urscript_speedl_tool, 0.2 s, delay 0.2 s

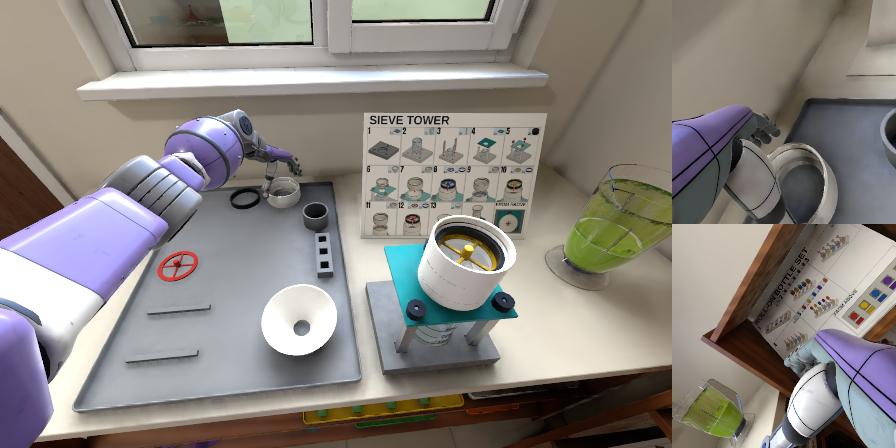R 355 406 -59, 21 0 98, 98 0 -21, 96, tips 15 -12 123, 21 106 124, 4 106 125, -13 107 122. L -152 441 632, 0 100 0, -56 0 -83, 96, tips 15 20 119, 21 -114 119, 4 -114 121, -12 -115 117. Base. Head 24 43. Camera 500, 0 69 73, 100 0 0

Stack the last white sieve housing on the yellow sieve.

speedl(in_tool([0.000, 0.000, 0.000, 0.00, 0.00, 0.00]), a=5) # right
rq_move(0) # right
set_thumb([0.000, 0.000, 0.000]) # right
set_index([0.000, 0.000, 0.000]) # right
set_middle([0.000, 0.000, 0.000]) # right
set_ring([0.000, 0.000, 0.000]) # right
speedl(in_tool([-0.002, 0.000, 0.002, 0.00, 0.00, 0.00]), a=5) # left
rq_move(0) # left
set_thumb([0.000, 0.000, 0.000]) # left
set_index([0.000, 0.000, 0.000]) # left
set_middle([0.000, 0.000, 0.000]) # left
set_ring([0.000, 0.000, 0.000]) # left
set_base([0.000, 0.000, 0.00])
set_head([0.00, 0.00])
